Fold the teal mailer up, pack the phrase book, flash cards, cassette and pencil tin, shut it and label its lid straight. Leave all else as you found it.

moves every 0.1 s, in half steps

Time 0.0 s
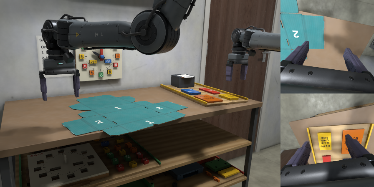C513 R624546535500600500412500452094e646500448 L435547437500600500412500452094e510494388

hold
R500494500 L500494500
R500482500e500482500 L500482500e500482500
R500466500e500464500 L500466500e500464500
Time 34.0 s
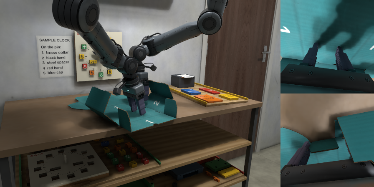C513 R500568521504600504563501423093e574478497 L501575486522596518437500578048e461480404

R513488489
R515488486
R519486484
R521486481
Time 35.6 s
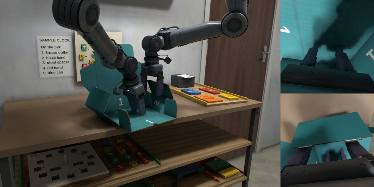C513 R515557502502600505563502423092e594481482 L501575486522596518437500578048e461480404

hold
hold
hold
R508504496
R511478478
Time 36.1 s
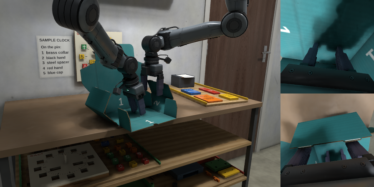C513 R515557502503600504563501423093e594481482 L501575486522596518437500578048e461480404

R517454458
R535468444
R551500438 L504526501
R561518435 L508526496
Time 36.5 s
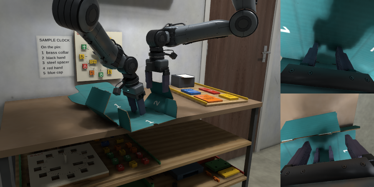C513 R522552490504600503563500423092e600481471 L501575486522596518437500578048e461480404

R557524437 L511528491
R548538450 L513528489
R539554469
R528566488
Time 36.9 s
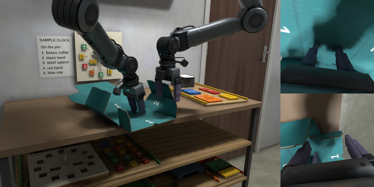C513 R532560480505600504563500423092e611476484 L501575486522596518437500578048e461480403

R516568502
R501540516
R490508520
R489486519
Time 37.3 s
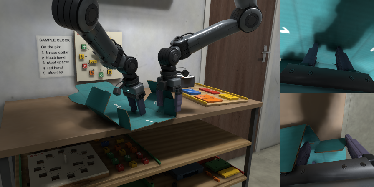C513 R533569482505600503564499423094e608475490 L501575486522596518437500578048e461480403

R485474521
R480468528
R474466536
R467464546
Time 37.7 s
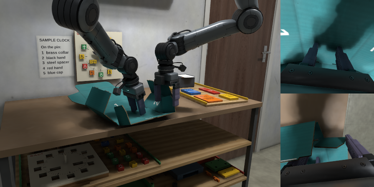C513 R530563485506600501564497423094e606477485 L501575486522596518437500578048e461480403

R462468554
R457478557
R455488559
R458500556
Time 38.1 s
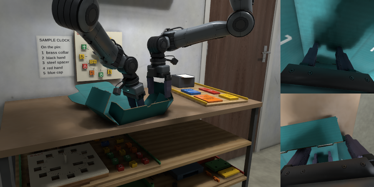C513 R522557495506600500564496423093e596481478 L501575486522596518437500578048e461480403

R465510549
R482510529
L513522489
R500504510 L509488487497500500500
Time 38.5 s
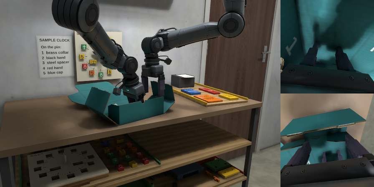C513 R517558500506600501564497423094e591481482 L501575486522596518437500578048e461480403

L508448486496500502500
L496414495
L489408495498498503500
L500418480494498505500
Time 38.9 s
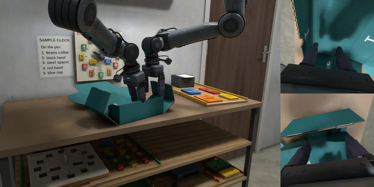C513 R517558501506600501563497423093e591481482 L501560483520597516437501578049e461481397

L511432464494500505500
L523466440493500507500
L528500429491500509500
L523532450494500505500
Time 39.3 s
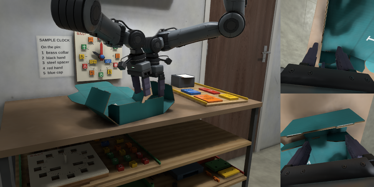C513 R517558501506600501563497423093e591481482 L505552471515598511437501577049e464481389

L510554480
L502564497
L500562500
L499538502
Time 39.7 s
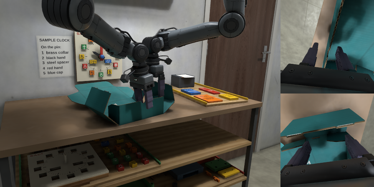C513 R517558501506600501563497423093e591481482 L507565469515598510437502577049e459480392

hold
hold
L500500500500500500460
L500500500500500500460
L500500500500500500460
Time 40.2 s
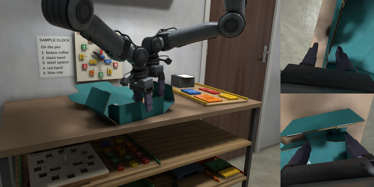C513 R517558501506600501563497423093e591481482 L507566469515598510437502577049e459480392

hold
L500500500500500500465
hold
hold
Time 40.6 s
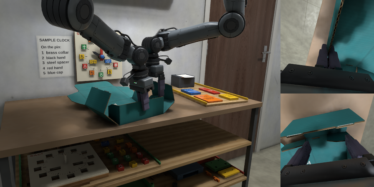C513 R517558501506600501563497423093e591481482 L507566469515598510437502577008e459480392

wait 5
L503500500
hold
hold
R480470518
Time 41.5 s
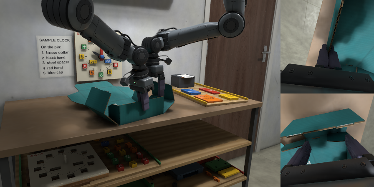C513 R517557501506600501563497423092e591481482 L507566469515598510436502577007e459480392

R461440534 L503502500
R446454555502498501500 L497506500
R443490570 L497510500
R444514578500500497500e446486572 L499516502
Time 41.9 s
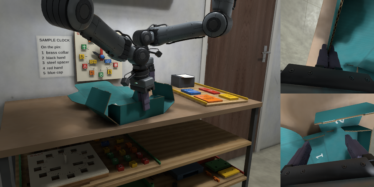C513 R505551514506600502564498423092e577482481 L507566469515598510437502577007e459480392

R454530568 L497520500
R478552541498500499500
R503566520498500499500
R516550499498500499500
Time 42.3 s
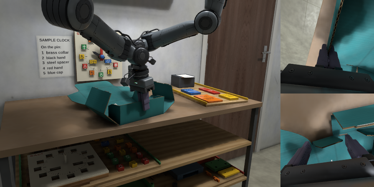C513 R501562521508600500564495423092e571478495 L507566469515598510437502577007e459480392

R515520489
R512504487
R511498488
R511494488
